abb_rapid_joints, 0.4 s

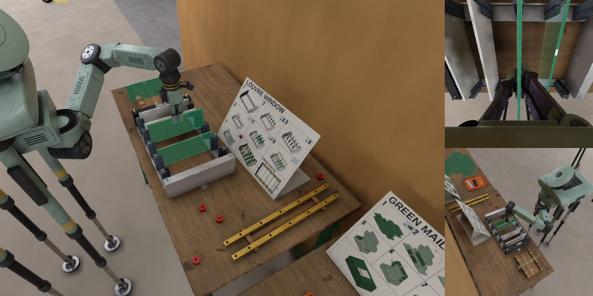R joints -61 113 68 113 59 99 -60, 619 -22 171, 0 -1 -100, 0 -100 1, 6. Torso joints 607. Base. Camera 390 -849 871, 32 61 -72, 88 -47 0
MoveAbsJ [-60.6,113.2,67.7,112.9,59.4,99.4,-59.6], vmax, fine, tool0;
g_MoveTo 5.6;
Set_torso [607.1];
Set_base [0.0,0.0,0.0];

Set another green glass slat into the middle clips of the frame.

MoveAbsJ [-60.7,112.7,68.3,113.6,60.0,98.8,-59.7], vmax, fine, tool0;
g_MoveTo 0.0;
Set_base [0.2,-0.1,0.0];
